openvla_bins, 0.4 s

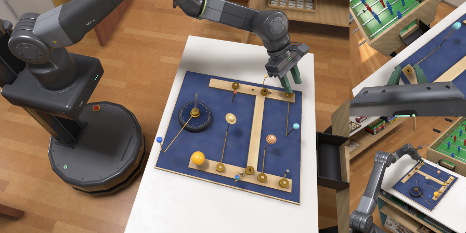R 390 -104 817, 52 71 47, -73 66 -20, 37. Camera 758, -4 -51 -86

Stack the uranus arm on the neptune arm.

131 134 138 129 128 126 86
